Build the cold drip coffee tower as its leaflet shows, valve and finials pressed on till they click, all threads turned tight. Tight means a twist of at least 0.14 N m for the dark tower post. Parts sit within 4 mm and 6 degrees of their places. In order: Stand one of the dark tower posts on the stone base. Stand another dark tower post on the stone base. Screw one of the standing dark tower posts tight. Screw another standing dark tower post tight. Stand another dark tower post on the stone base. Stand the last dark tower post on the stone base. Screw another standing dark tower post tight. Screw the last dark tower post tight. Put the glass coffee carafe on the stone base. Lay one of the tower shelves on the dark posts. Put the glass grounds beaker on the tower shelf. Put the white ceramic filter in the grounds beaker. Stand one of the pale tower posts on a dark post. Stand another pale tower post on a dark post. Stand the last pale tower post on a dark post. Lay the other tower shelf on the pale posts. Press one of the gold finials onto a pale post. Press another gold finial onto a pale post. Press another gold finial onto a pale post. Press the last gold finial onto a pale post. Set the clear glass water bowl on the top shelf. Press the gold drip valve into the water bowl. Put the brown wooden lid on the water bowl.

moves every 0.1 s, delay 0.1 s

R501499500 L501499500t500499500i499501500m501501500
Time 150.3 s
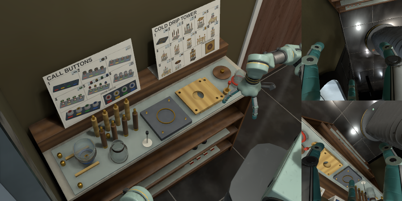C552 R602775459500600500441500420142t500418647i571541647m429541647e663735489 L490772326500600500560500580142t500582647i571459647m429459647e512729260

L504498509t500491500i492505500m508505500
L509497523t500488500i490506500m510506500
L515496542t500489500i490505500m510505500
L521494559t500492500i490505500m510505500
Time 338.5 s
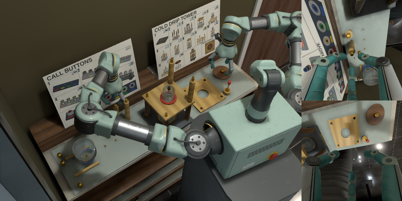C552 R586770508500600500599500487070t500457647i537522646m463521646e656714514 L460783470500600500582500442036t500526647i522487647m477487646e450719401

hold
hold
R498510505500490500500t500492500i508504501m493504501 L501509499
R496522512500479500500t500489500i510505501m490506501 L501521499500499500500
R492538521500464500500m492505500 L501531499
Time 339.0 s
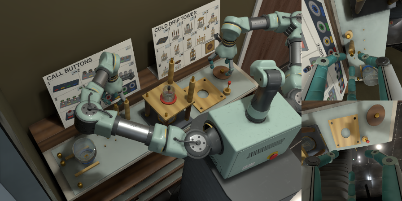C552 R585771509500600500600500492078t500453647i541523647m459523647e655715514 L460784470500600500582500442036t500526647i522487647m477487646e450719401

R489549528500453501500 L501534500
R487557531500446501500 L501534500
R487561534500442501500 L502531499
R487562534501441500500 L502522499
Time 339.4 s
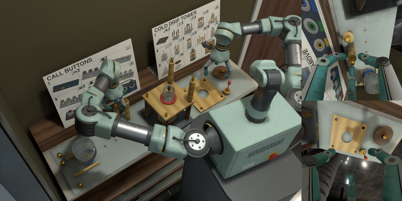C552 R581787517500600499591500541091t500446647i547526647m454527647e652721516 L460795471500600500582500443036t500526647i522487647m477487646e449724402

R487563534501441500500
R488563531501444501500
R489560528501449501500
R492552522501460501500
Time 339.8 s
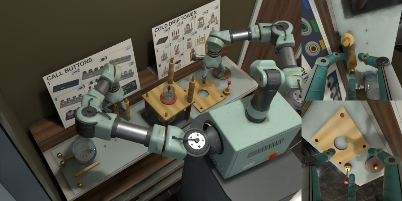C552 R577807528501600499549500587092t500446647i547526647m453527647e645730518 L460800471500600500582500443036t500526647i522487647m477487646e449727402

R495541515501472500500
R498526508 L501498499
R499513503500493500500
hold
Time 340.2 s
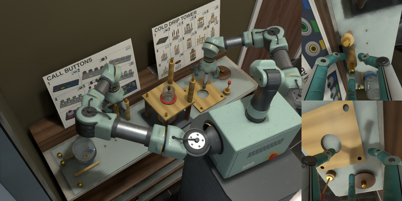C552 R575821533501600500521500598092t500446647i547526647m453527647e640737519 L460800471500600500582500443036t500526647i522487647m477487646e449727402

R501500499500499501500
hold
hold
hold
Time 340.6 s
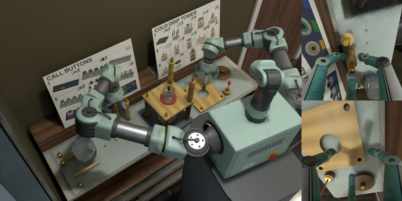C552 R575821533500600500519500598092t500446647i547526647m453527647e640738519 L460800470500600500582500443036t500526647i522487647m477487646e449727402

Lt500491500i492504500m507504500
Lt500487500i489506500m510505500
Lm510505500
Lt500493497i490506495m509505496
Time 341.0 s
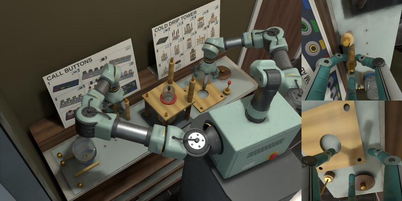C552 R575821533500600500519500598092t500446647i547526647m453527647e640738519 L460800471500600500582500443022t500518647i516490648m483490647e449727402

Lt500483490i478513485m522513486
Lt500476484i470518476m529517477
Lt500478487i472516480m528516480
Lt500476485i470517476m530517477
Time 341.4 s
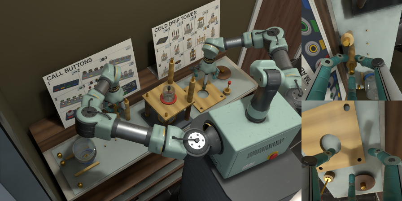C552 R575821533500600500519500598092t500446647i547526647m453527647e640738519 L460800471500600500582500443018t500516646i515491646m484491646e449727402

L501490499t500474483i467519472m533519473
L501476499t500473482m534519472
L501456499i467519472
L502437499
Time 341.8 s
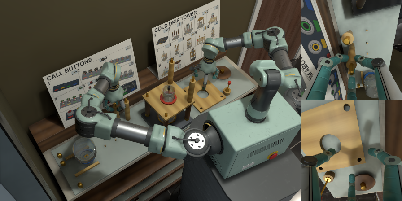C552 R575821533500600500519500598092t500446647i547526647m453527647e640738519 L460796470500600500582500443018t500516646i514491646m484491646e449726402

L510427494t500474483
L523426485
L538435474
L551447464
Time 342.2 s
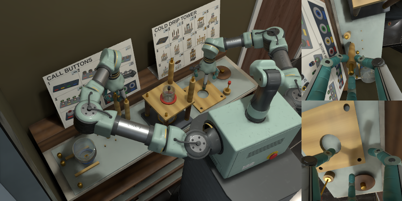C552 R575821533500600500519500598092t500446647i547526647m453527647e640738519 L464775468500600500582500443018t500516645i514491646m484491646e450716399

L560457460e504479484
L566462460e505479490
L570464468
L575465478
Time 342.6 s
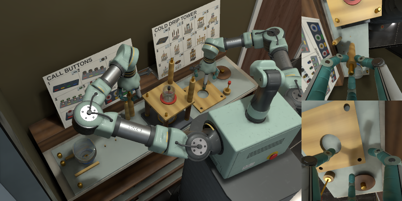C552 R575821533500600500519500598092t500446647i547526647m453527647e640739519 L482761456500600501582501443018t500516645i514491646m484491646e451709393

L577466489
L578467496
L571476499
L558490500
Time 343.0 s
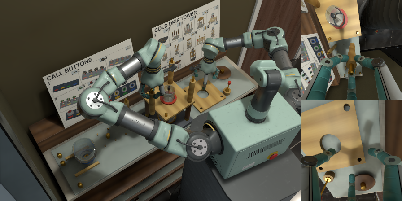C552 R575821533500600500519500598092t500446647i547526647m453527647e640738519 L505750453499600500582501443018t500516645i514491646m484491646e456700401

L540501499i466519472m534520471
L523504499
L510502499
hold
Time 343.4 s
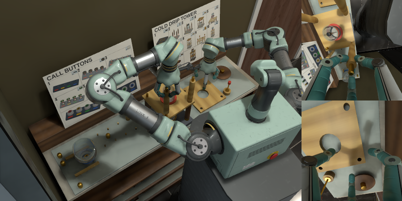C552 R575821533500600500519500598092t500446647i547526647m453527647e640738519 L518749452499600500582501443018t500516645i514491646m484491646e461695412

L501499499500500499500
hold
L501499499
L503500500500500502500
L504501500501500503500
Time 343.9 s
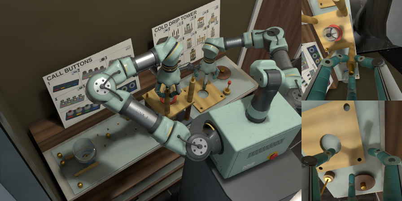C552 R575821533500600500519500598092t500446647i547526647m453527647e640738519 L518750452500600500582500443018t500516645i514491646m484491646e461696413

L504503500501500504500
L503504500
L501507499
L501510499
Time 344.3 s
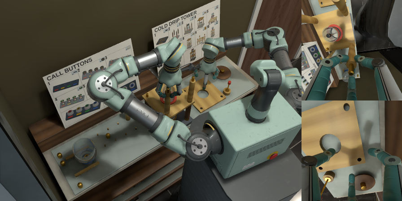C552 R575821533500600500519500598092t500446647i547526647m453527647e640738519 L519751453497600501582503443018t500516645i514491646m484491646e462695414

L500512499
L501513499e498506503
L501512499
L501511499
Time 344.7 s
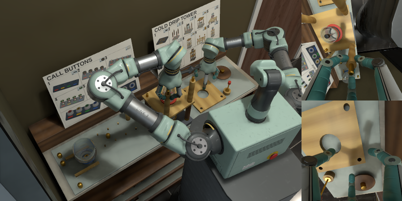C552 R575821533500600500519500598092t500446647i547526647m453527647e640738519 L519754453496600501582503443018t500516645i514491646m484491646e462697415

L501507499
hold
Lt500475485
hold
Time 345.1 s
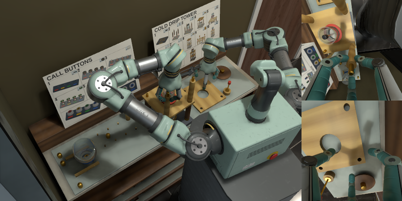C552 R575821533500600500519500598092t500446647i547526647m453527647e640739519 L519757453496600501582503443018t500516645i514491646m484491646e462698416

hold
Lt500486493i481511488m520511488
Lt500500499i499500500m501500500
Lt500501500i501499500m499499500
Lt500502500i502499500m498499500
Lt500503500i503499500m498499500
L501497499t500507500i506497500m496498500
L501484499t500507501m496497500
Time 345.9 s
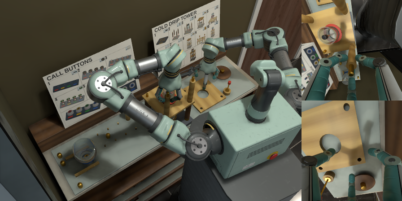C552 R575821533500600500519500598092t500446647i547526647m453527647e640739519 L519758453496600501582503443024t500519646i517490647m481489647e462698416

L500467499m497498500
L498446500
L493437503
L476457512500500499500
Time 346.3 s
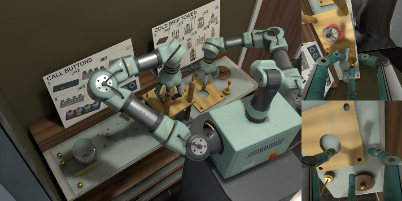C552 R575821533500600500519500598092t500446647i547526647m453527647e640739519 L519750453496600501582503443035t500526647i522487647m478487647e463694414

L458488522
L443520530
L437537534500500499500
L437544534500500499500
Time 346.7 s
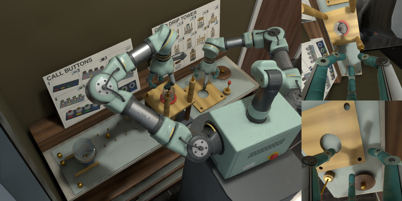C552 R575821533500600500519500598092t500446647i547526647m453527647e640739519 L509742459498600500582502443036t500526647i522487647m477487647e462692408

L438546533500500499500
L439547532
L440549532500501500500
L448556528
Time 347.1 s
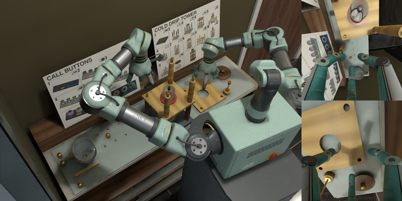C552 R575821533500600500519500598092t500446647i547526647m453527647e640739519 L488756470500600500582500443036t500526647i522487647m477487647e456703408

L459562522501500500500
L475560513501500500500
L488551506
L497533501
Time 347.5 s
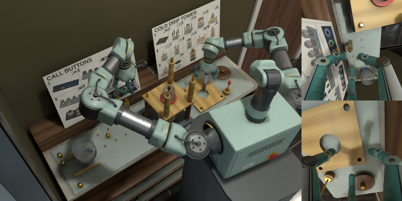C552 R575821533500600500519500598092t500446647i547526647m453527647e640738519 L474775478501600499582499443036t500526647i522487647m477487647e454713410

hold
hold
hold
hold
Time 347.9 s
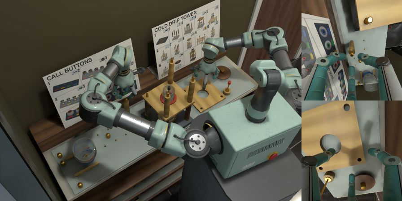C552 R575821533500600500519500598092t500446647i547526647m453527647e640738519 L472783479500600500582500443036t500526647i522487647m477487647e452718411

L501510499
L501521499
L501530499
L501533499
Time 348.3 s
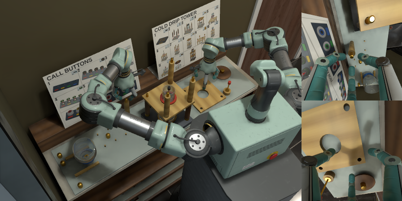C552 R575821533500600500519500598092t500446647i547526647m453527647e640738519 L473787479500600500582500442036t500526647i522487647m477487647e452719411

L501533499
L501531499
L501522499
hold
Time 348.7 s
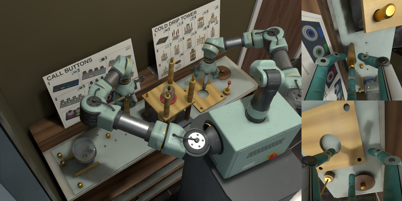C552 R575821533500600500519500598092t500446647i547526647m453527647e640738519 L473798479500600500582500443036t500526647i522487647m477487647e452725412

hold
hold
hold
Lt500496500i496502500m504502500
Lt500488500i490506500m510506500
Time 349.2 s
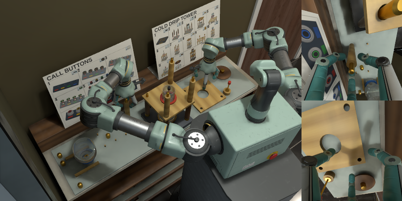C552 R575821533500600500519500598092t500446647i547526647m453527647e640738519 L473800479500600500582500443036t500526647i522487647m477487647e451726412

Lt500488500i490506500m511506500
Lt500496498i494504497m506503497
Lt500488493i483510490m517510490
Lt500478487i472516480m527516480
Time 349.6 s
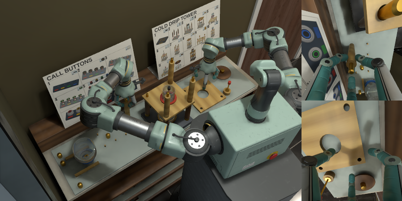C552 R575821533500600500519500598092t500446647i547526647m453527647e640738519 L473800479500600500582500443021t500518647i516491647m484491647e451726412

Lt500474484i468518475m532518475
Lt500473483i467519473m533519473
R501503500 L501490500t500473483i466519472m534519472
R502511500 L501474500
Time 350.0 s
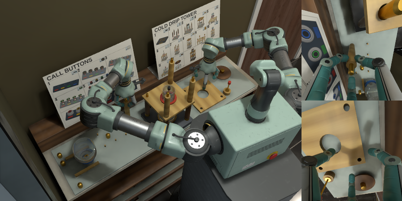C552 R575821533500600500519500598092t500446647i547526647m453527647e640738519 L472800479500600500582500443018t500516645i515492646m485491646e451727412

R502519500 L501454500m534520472
R502523499 L501434499
R502519499 L502421499e509456498
R502512499 L502414499
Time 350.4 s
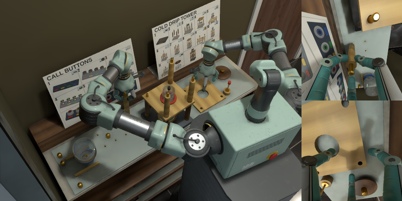C552 R575827533500600500519500598092t500446647i547526647m453527647e640742519 L472786479500600500582500443018t500516645i515491646m485491646e452721411

L509414499
L522418500
R501499499 L540429502
Ri500501499 L558444504
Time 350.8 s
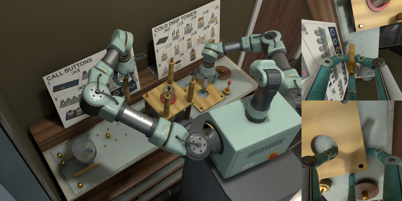C552 R575829533500600500519500598092t500446647i547527647m453527647e639744519 L476759479501600501582500443018t500516645i515491646m485491646e456706410

L563465504
L557487503
L540500502
L522504500
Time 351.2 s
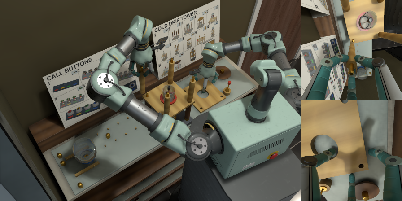C552 R575829533500600500519500598092t500446647i547527646m454527646e639744518 L494749480500600500582500442018t500516645i515491646m485491646e462697416

Rm499500500
hold
hold
hold
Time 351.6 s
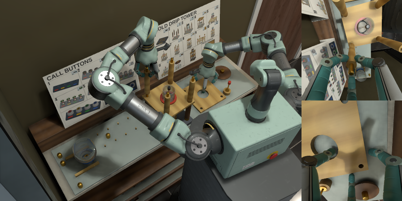C552 R575829533500600500519500598092t500446647i547527646m453527646e639744519 L497750481500600500582500443018t500516645i515491646m485491646e463697419

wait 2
Rt500508500i492495500m508496500 L501502499
Rt500512500i489493500m511494500 L501505499501500501500
Rt500512500i490494500m510494500 L501508499
Rt500503500i495497500m505497500 L501510499
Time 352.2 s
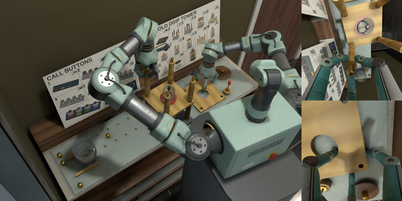C552 R575829533500600500519500598077t500453647i540524646m460523647e639744518 L497751480500600500582500443018t500516645i515491646m485491646e463697419

Rt500515497i481488496m518490496 L501512499
Rt500527492i466480487m532481488 L501513499
Rt500533489i461476482m537478483 L501513499
Rt500531490i463477483m536479484 L501510499
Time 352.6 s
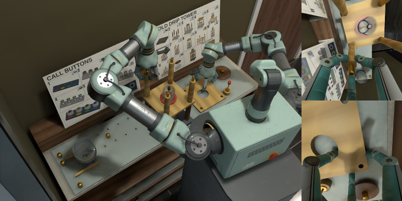C552 R575829533500600500519500598073t500455647i538523646m462522646e639744519 L497755481500600501582501443018t500516645i515491646m485491646e462700419

Rt500529491i465477485m534479485 L501506499
Rt500528492i467477486m533480487 L501503499
Rt500527492i468478487m531481487
Rt500526492i469478487m531481488
Rm530481488
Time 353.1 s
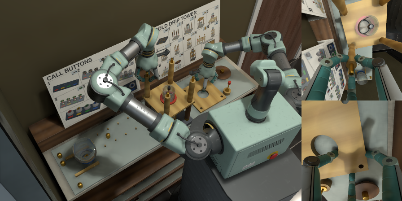C552 R575829533500600500519500598072t500455646i538523646m463522646e639744518 L498757481499600501582501443018t500516645i515491646m485491646e461701420

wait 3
R500498499
hold
Rt500527493i468477487m531481488
R500498499
hold
hold
R500483499 Lt500486493i481510488m519512488
R500467499 Lt500500499i499500500m501500500
R500445499 Lt500501500i501499500m499499500
R500431498500500500500 Lt500502500i502499500m498499500
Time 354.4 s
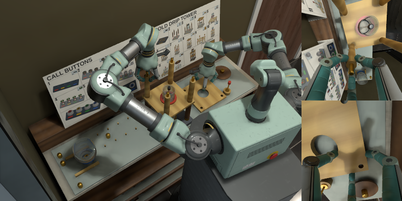C552 R575826533500600500519500598072t500455646i538522646m463522646e639741519 L498757481499600501582501442019t500517645i515491646m484491646e461701420

R500420498t500528492i469477487m530480488 Lt500503500i503499500m498499500
R500415498 L501497498t500506500i505497500m496498500
R501413499 L501484498t500506501i505497500m496497500
R501414498 L499469498
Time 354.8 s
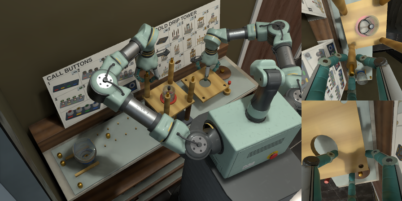C552 R575803533500600501519499598072t500455646i539522646m463522646e642727518 L498758481499600501582501443027t500521646i519489646m481489646e461701420

R501414498 L492457493m498499500
R501414498 L481457487t500501500
R499414497 L466480478
R497415495 L454510472
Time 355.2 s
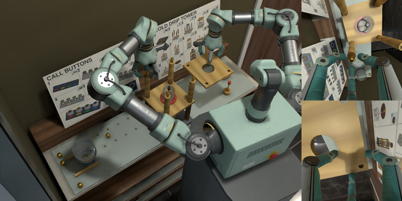C552 R575776534500600501519499598072t500455646i539522646m463522646e643710515 L495747479499600501582501442035t500525646i522487646m478487646e463696416

R488418489 L446534467
R477423482500499500500 L443546466
R463437471i469477487m529479488 L443549465499500500500
R451452461499498500500 L444549465
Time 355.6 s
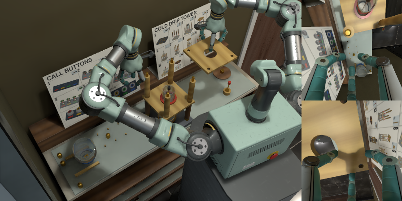C552 R572750531500600501519499598072t500454646i539522646m463522646e639695509 L480754470500600501582501443035t500526646i522487646m478487646e455702403

R443470454499498500500 L445549465
R438482450499498500500 L446550465
R436490449500498500500 L450555468
R436494448500498500500e436501482 L458561473
